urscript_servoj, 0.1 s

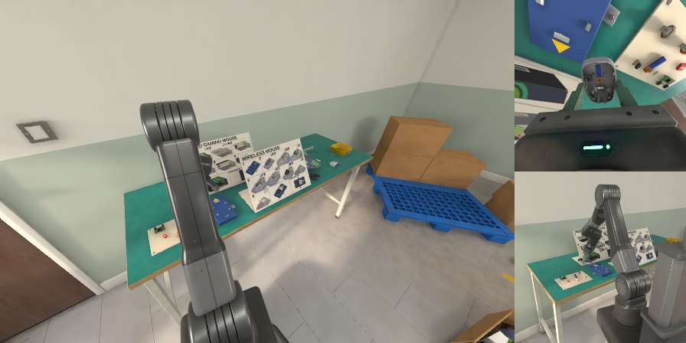R joints -4 42 82 22 42 123, 630 31 88, 25 26 -93, -73 69 0, 57. Torso joints 408. Base. Head -20 34. Camera -85 -31 687, 77 -28 -57, -35 -94 0
servoj([-0.0630, 0.7401, 1.4232, 0.3774, 0.7362, 2.1400])
rq_move(123)
set_torso([0.408])
set_base([0.000, 0.000, 0.0000])
set_head([-0.3523, 0.6006])

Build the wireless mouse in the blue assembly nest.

servoj([-0.0101, 0.6825, 1.5403, 0.3528, 0.6385, 2.2835])
rq_move(146)
set_base([0.000, 0.000, -0.0001])
